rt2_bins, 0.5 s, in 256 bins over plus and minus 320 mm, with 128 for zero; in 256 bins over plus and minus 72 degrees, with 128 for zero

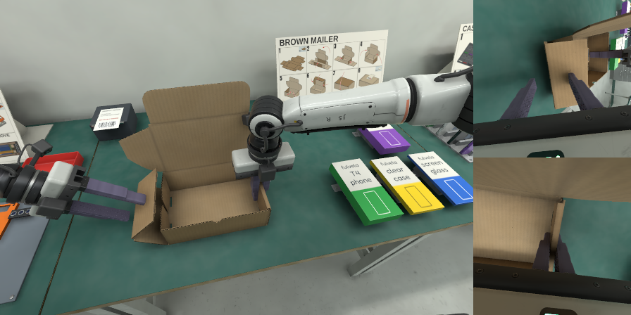R 448 -111 27, 1 -2 -100, 7 -100 2, 9. L 424 200 72, 5 -72 -70, 5 -69 72, 69. Base. Camera 147 -10 518, 67 -9 -74, -13 -99 0

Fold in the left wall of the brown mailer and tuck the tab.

0 128 128 128 128 128 128 255 129 105 135 143 129 128 116 128 128 128
